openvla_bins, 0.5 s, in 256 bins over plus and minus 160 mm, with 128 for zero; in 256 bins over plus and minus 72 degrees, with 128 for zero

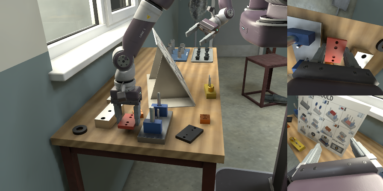R 263 -296 1272, -78 60 -16, -56 -57 60, 94. L -53 87 862, 5 91 41, -97 -6 24, 56. Base. Camera 471, -6 -91 -41

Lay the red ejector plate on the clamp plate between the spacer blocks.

128 128 128 128 128 128 255 129 120 125 128 128 128 123 128 128 128
